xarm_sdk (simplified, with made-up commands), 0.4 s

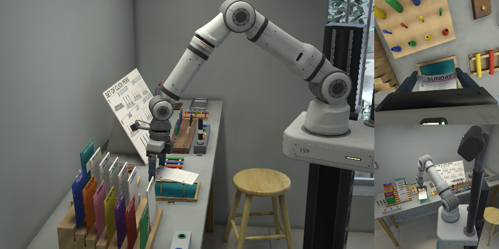R 406 -471 852, 3 -8 -100, -98 -21 -1, 96. Base. Camera 1723 303 1531, -85 -43 -32, -45 89 0
arm.set_servo_cartesian([405.8, -471.3, 851.9, -179.4, -4.6, -78.0])
arm.set_gripper_position(740)
base.move(0.0, 0.0, 0.0)

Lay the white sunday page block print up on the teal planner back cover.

arm.set_servo_cartesian([412.4, -474.7, 843.6, -178.9, -0.6, -73.1])
arm.set_gripper_position(734)
base.move(0.2, 0.0, 0.0)
